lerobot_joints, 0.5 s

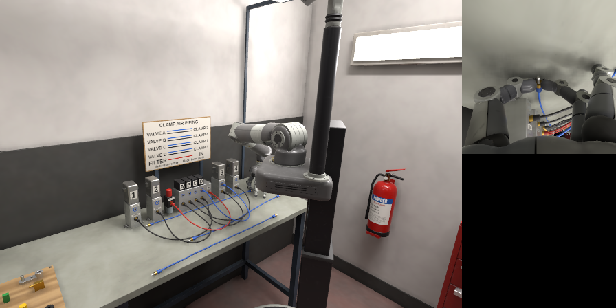R joints 37 95 -62 72 56 102 85, 317 -507 11, 18 35 -92, -70 70 13, 6, tips 0 -16 156, 30 105 171, 0 13 161, -30 98 175. Torso joints 990. Base. Camera -36 1106 720, 29 -92 -27, -95 -30 2
{"j1.pos": 37.3, "j2.pos": 94.5, "j3.pos": -62.1, "j4.pos": 71.6, "j5.pos": 56.4, "j6.pos": 102.5, "j7.pos": 84.5, "grip.pos": 4, "thumb_x.pos": 0.0, "thumb_y.pos": -16.3, "thumb_z.pos": 156.4, "index_x.pos": 30.3, "index_y.pos": 105.1, "index_z.pos": 171.4, "middle_x.pos": 0.0, "middle_y.pos": 13.4, "middle_z.pos": 160.6, "ring_x.pos": -30.3, "ring_y.pos": 97.8, "ring_z.pos": 175.0, "t1.pos": 989.6, "forward.pos": 0.0, "left.pos": 0.0, "turn_left.pos": 0.0}

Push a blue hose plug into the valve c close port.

{"j1.pos": 49.0, "j2.pos": 95.9, "j3.pos": -62.7, "j4.pos": 63.5, "j5.pos": 52.7, "j6.pos": 103.8, "j7.pos": 81.3, "grip.pos": 0, "thumb_x.pos": 0.0, "thumb_y.pos": -4.1, "thumb_z.pos": 149.8, "index_x.pos": 30.3, "index_y.pos": 99.8, "index_z.pos": 174.0, "middle_x.pos": 0.0, "middle_y.pos": -9.5, "middle_z.pos": 145.2, "ring_x.pos": -30.3, "ring_y.pos": 94.5, "ring_z.pos": 176.6, "t1.pos": 989.1, "forward.pos": 0.1, "left.pos": 0.0, "turn_left.pos": 0.0}
